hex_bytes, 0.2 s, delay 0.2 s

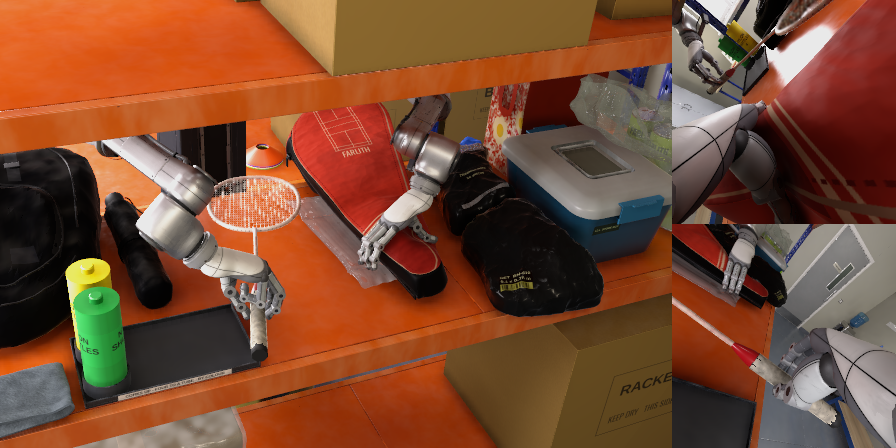R -95 946 1144, 17 98 -8, 98 -16 14, 19, tips 17 41 134, 25 76 136, 7 76 135, -11 46 60. L 189 1040 1462, 13 98 -17, 83 -2 56, 104, tips 6 38 116, 25 -141 113, 6 -135 119, -11 -136 115. Base. Camera 1064, 3 55 83, 100 -5 0

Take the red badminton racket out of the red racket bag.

8D09218AC7E683F6F0F668008008008008008008008008008008008008008008008008008000007F674C86C7F488284780083C81780081F814800800800
